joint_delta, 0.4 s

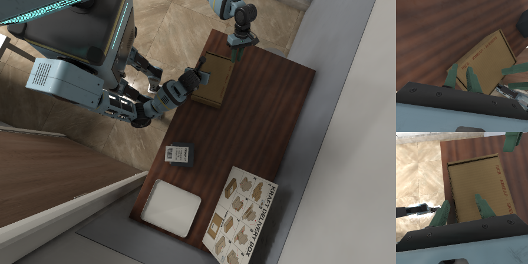R joints 40 3 -36 107 38 -94 -38, 422 44 119, 14 56 -82, 99 -6 13, 60. L joints 64 28 -40 81 72 -84 -18, 563 147 135, 10 -52 -85, -79 -56 24, 22. Torso joints 486. Base. Camera 504 -337 1127, -2 9 -100, 96 28 0

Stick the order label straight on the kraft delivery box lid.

R456646538643462535431500 L481524475578538484279500
